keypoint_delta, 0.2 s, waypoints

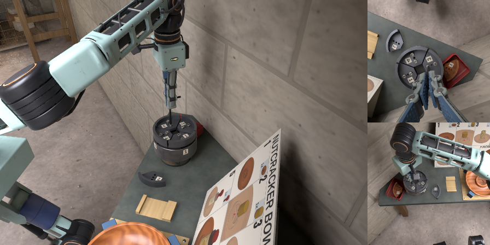R -44 484 702, 0 100 0, -35 0 94, 4. Base. Camera 674, -1 62 78, 100 1 0

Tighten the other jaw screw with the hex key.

R500503500498500504502500496 B500500500
